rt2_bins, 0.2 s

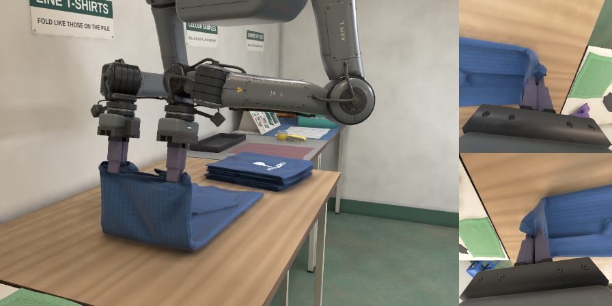R 298 -115 180, 20 5 -98, -94 -27 -20, 7. L 253 38 180, 20 6 -98, 94 27 21, 5. Base. Camera 841 703 423, -74 -64 -21, -65 76 0

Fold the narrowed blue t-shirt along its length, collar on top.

0 129 128 128 128 128 128 241 130 128 128 128 128 128 255 126 128 128
